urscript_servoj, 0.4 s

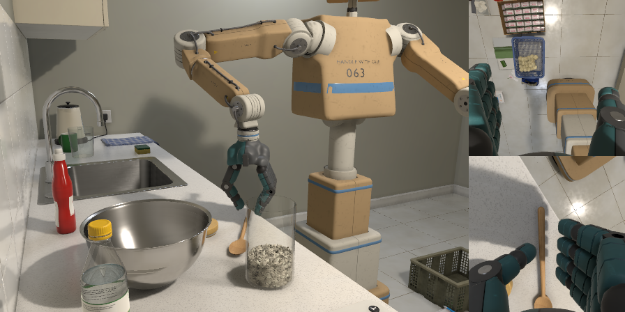R joints -35 82 116 72 -61 -39, 234 -521 58, 1 4 -100, 55 83 3, 31, tips 0 -30 180, 43 27 183, 14 27 183, -14 27 183, -43 27 183. L joints 49 13 55 15 -103 97, 653 241 101, 0 0 -100, 0 -100 0, 156, tips 0 97 180, 43 -93 183, 14 -93 183, -14 -93 183, -43 -93 183. Torso joints 691. Camera 1159 -1004 425, -88 41 -22, 43 90 0
servoj([-0.6111, 1.4266, 2.0291, 1.2519, -1.0682, -0.6830]) # right
rq_move(204) # right
set_thumb([0.000, -0.030, 0.180]) # right
set_index([0.043, 0.027, 0.183]) # right
set_middle([0.014, 0.027, 0.183]) # right
set_ring([-0.014, 0.027, 0.183]) # right
set_little([-0.043, 0.027, 0.183]) # right
servoj([0.8622, 0.2223, 0.9585, 0.2553, -1.7932, 1.6902]) # left
rq_move(0) # left
set_thumb([0.000, 0.097, 0.180]) # left
set_index([0.043, -0.093, 0.183]) # left
set_middle([0.014, -0.093, 0.183]) # left
set_ring([-0.014, -0.093, 0.183]) # left
set_little([-0.043, -0.093, 0.183]) # left
set_torso([0.691])

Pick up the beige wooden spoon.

servoj([-0.6032, 1.3652, 2.0022, 1.2197, -1.0927, -0.7300]) # right
rq_move(203) # right
set_index([0.043, 0.028, 0.184]) # right
set_middle([0.014, 0.028, 0.184]) # right
set_ring([-0.014, 0.028, 0.184]) # right
set_little([-0.043, 0.028, 0.184]) # right
